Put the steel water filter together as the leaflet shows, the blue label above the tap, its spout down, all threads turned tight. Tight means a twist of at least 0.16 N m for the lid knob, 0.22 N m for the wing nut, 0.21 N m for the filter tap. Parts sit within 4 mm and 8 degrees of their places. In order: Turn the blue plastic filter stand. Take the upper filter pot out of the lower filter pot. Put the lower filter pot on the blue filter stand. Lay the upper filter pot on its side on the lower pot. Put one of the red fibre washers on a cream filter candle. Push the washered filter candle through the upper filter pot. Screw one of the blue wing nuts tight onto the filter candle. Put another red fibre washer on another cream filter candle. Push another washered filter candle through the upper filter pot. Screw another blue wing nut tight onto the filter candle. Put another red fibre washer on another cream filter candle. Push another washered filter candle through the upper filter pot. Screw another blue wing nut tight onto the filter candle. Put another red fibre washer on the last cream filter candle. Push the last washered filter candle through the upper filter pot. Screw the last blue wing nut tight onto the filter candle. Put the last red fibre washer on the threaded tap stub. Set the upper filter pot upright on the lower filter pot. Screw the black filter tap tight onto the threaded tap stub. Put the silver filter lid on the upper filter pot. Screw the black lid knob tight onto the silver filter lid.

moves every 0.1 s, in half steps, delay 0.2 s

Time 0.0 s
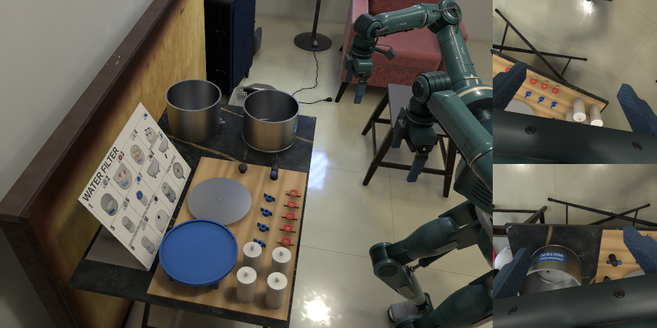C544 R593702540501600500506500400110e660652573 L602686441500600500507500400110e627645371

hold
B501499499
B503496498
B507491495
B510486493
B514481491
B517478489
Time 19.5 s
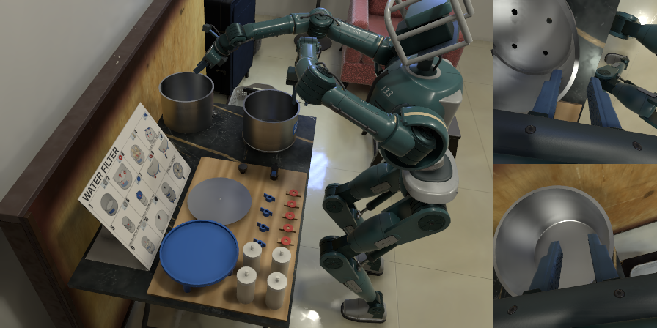C544 R463726607435574518527500596032e572680614 L555731564500600500598500481032e552664490

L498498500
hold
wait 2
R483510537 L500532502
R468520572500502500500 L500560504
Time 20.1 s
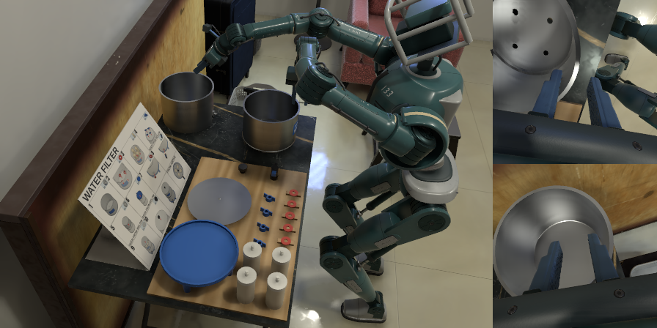C544 R463726607435574518527500596032e572680614 L555731564500600500598500481032e552664490

R468536576 L500568504e493526513
R475540556 L500556502e495520510
R486546531 L500552500e495520508
R495556512 L500552500
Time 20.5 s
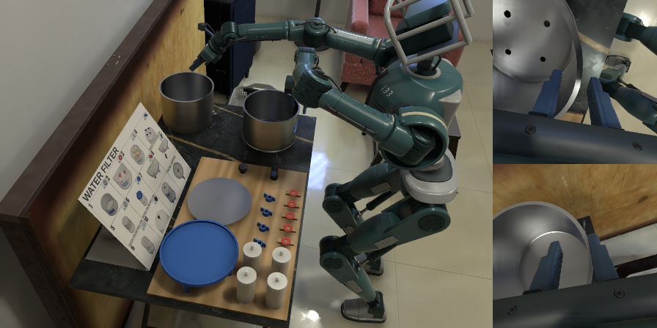C544 R458731619436575518528500596032e569687610 L555742565500600500598500481032e551668492

R498560504 L500538500
R500556502
R500538498
R500516500
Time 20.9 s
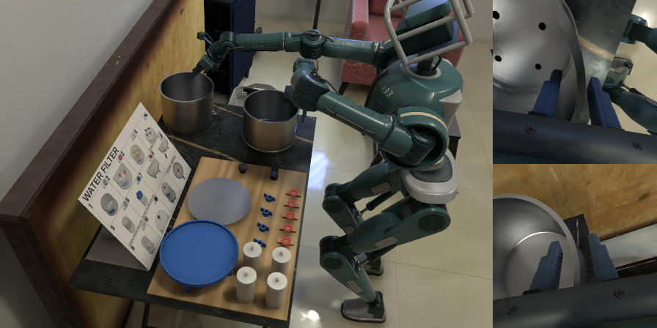C544 R457743622436574518528500596032e567696604 L555751565500600500598500481032e550672493

hold
R500500500500500498468 L500500500500500500468
R500500500
hold
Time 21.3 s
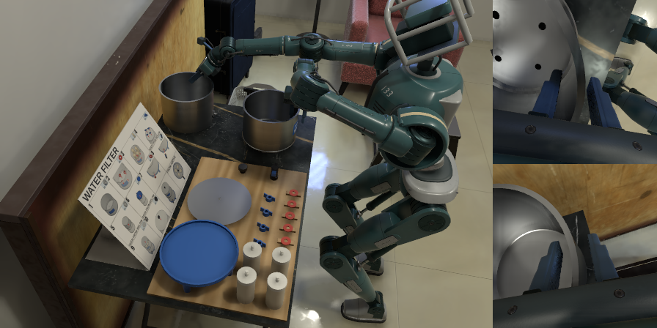C544 R457746622436574518528500596032e566699603 L555751565500600500598500481031e550672493

hold
hold
hold
hold
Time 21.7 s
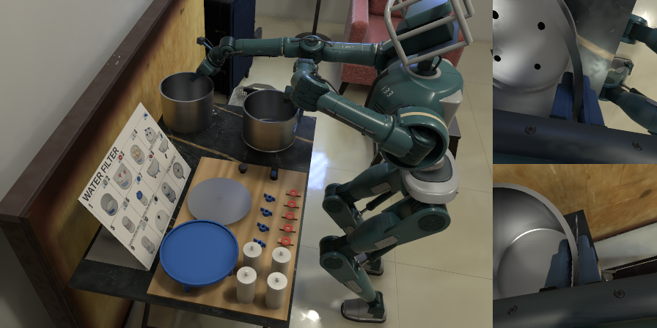C544 R457746622436575518528500596009e566699600 L555751565499600500598501481007e550672493

hold
R500482502 L500470500
R500464502 L498440498
R500448500 L491422485500494500500
R500444496 L483422467502490504500
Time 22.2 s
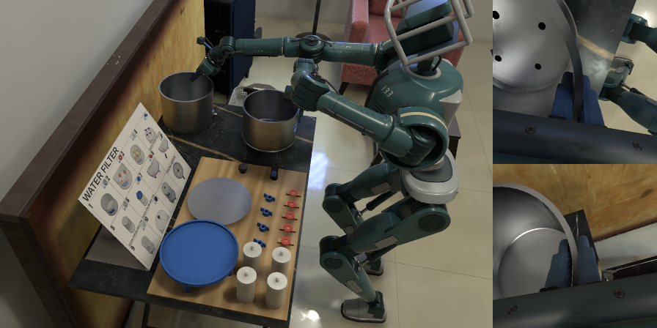C544 R456746622436575518528500596009e566699601 L555749564500600500598500481007e550671493

R500448498 L471438439502482504500
R502446498 L460456421500476504500
R505448490496498502500 L457468408500472502500
R507450489496496504500 L455470406500472504500e505478408
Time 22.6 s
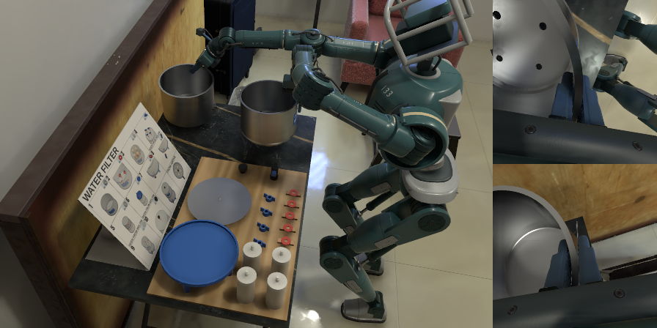C544 R457736622437575520528498596010e566693602 L552735558501600500599499488007e550664484

R514456481496494504500 L455472406500472504500e511480411
R520462470496490502500 L455472406500472504500e517484413
R529472462496486500500 L455472406500472504500e519492413
R531482458496484502500 L455470408500472504500e523496418
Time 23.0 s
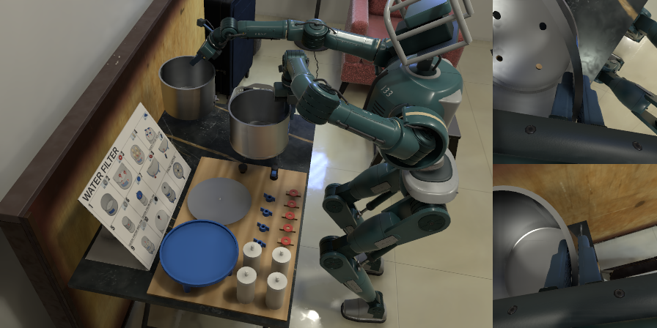C544 R458726620435574518525499597010e569686609 L543729538502600501600498509007e551661464

R534488457496484502500 L453468410502470502500e527500418
R534492455496484500500 L451464414508468501500e529506418
R534490453496484500500 L452458424516468497500e530510422
R534490453496482502500 L453454440525468494500e530516430
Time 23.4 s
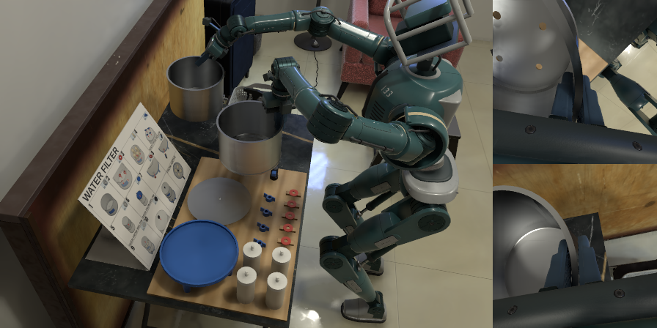C544 R464723611434574510514499599010e575680620 L533723518502600502595497531007e556661445

R536492455496482502500 L457452462531470492500e525520444
R534492457496484500500 L463452483535474491500e520522453
R534492455496484500500 L467452491537476489500e513522465
R534494455498484500500 L467452489537476485500e510522471
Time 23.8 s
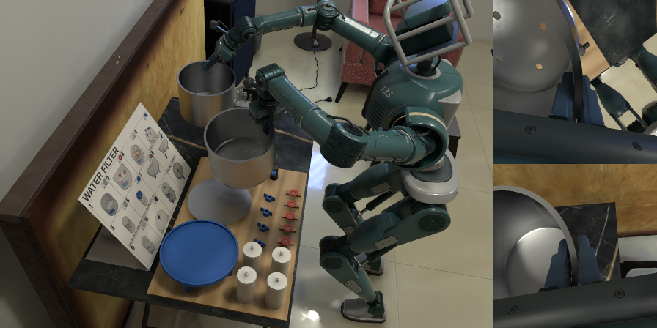C544 R472722602433575501501499600010e579677626 L524715504506598521585484551007e562665430

R534492457498484500500 L465450487535476483500e510520477
R536490455496482500500 L465450489537476483500e508520481
R536492455496482500500 L465448489536478481500
R536492455496484500500 L465448487536480479500
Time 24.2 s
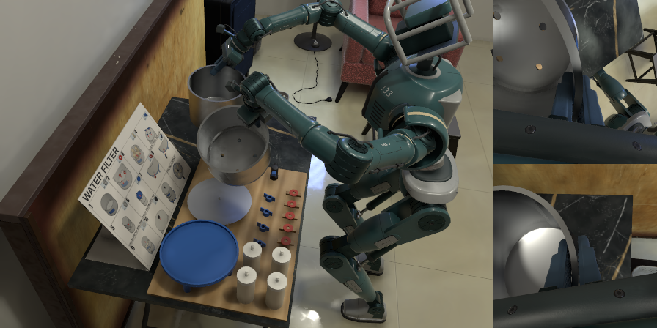C544 R478721593434575494489499599010e582675629 L517705502512586549571458557007e564670424

R534492455496484500500 L465448485536482477500
R534492455496484500500 L467448485536482477500
R536492453496484500500e506492504 L467446485536484475500
R534492457496484500500e508490505 L465446485536486471500
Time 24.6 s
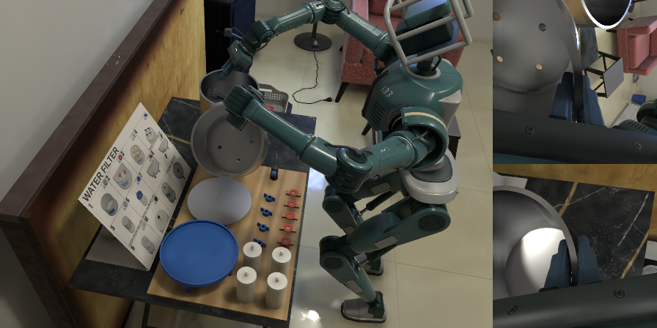C544 R486720583435575485477499597010e585675632 L509695499515567572554433551007e564675422

R522494476 L465448485536488471500
R509498493496496498500 L465448485536488471500
R502496500 L467446483537490469500
L465444483537494469500
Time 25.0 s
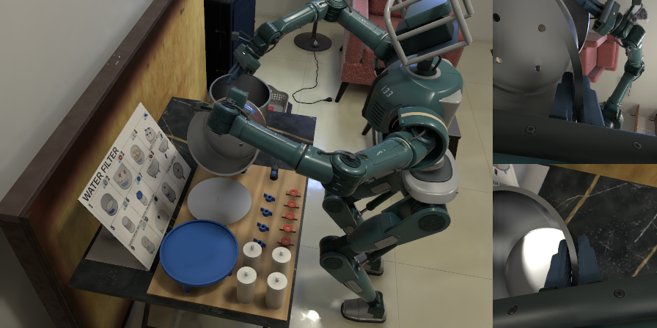C544 R492719575437575478467500594010e586673633 L502685496518541589532412534007e561679423

L465444481537496467500
L467448483535496469500
L481466488522498482500
L494486496508498495500
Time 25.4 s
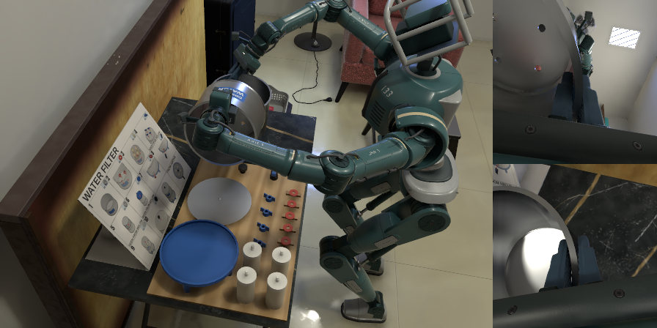C544 R492719575438575478466500594010e586673633 L494674492519512597508401510007e557682428

hold
R504496498494500498500
hold
R502496500496500500500
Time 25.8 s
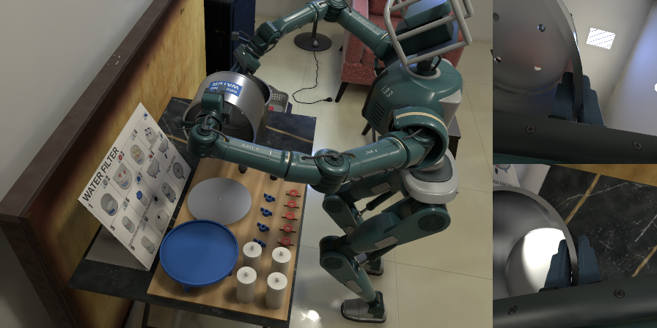C544 R492719575438575478466500594010e586673633 L492670491518501598500400501007e555684430

L502496500504500500500
hold
hold
hold
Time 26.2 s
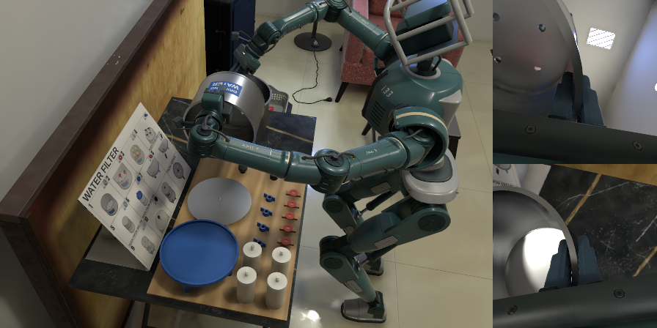C544 R492719575438575477466501594010e586673633 L492670491518501598500400501007e555684430

L504496500
R504496498 L504494502
hold
hold
hold
